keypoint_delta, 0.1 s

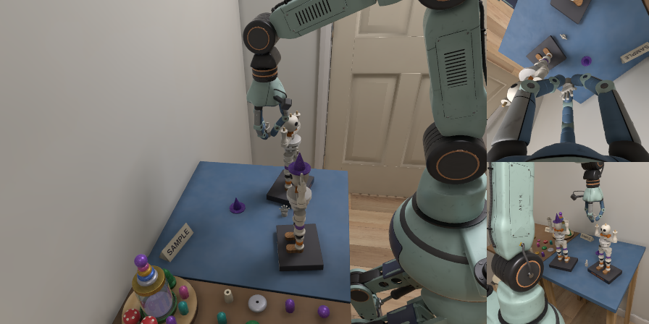R 24 475 782, 0 100 0, -100 0 3, 13, tips 0 -13 146, 13 7 146, -14 8 146. Base. Camera 1549, -5 59 81, 100 8 0

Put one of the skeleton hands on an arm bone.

R526485524488501499515501503t500504498i494497497m506497497
